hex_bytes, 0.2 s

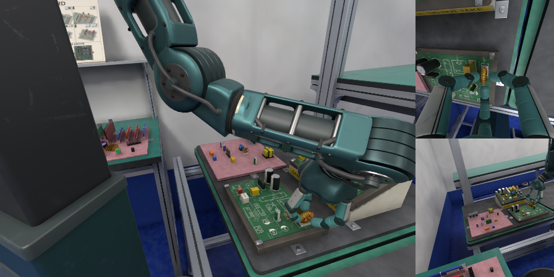R 192 330 320, -10 97 20, -28 17 -95, 24, tips 0 -20 152, 17 10 152, -18 10 152. Base. Camera 334, -3 40 92, 100 6 0

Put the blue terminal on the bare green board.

7CB7C378E7FC7FC7E5D6C800800800800800800800800800800800800
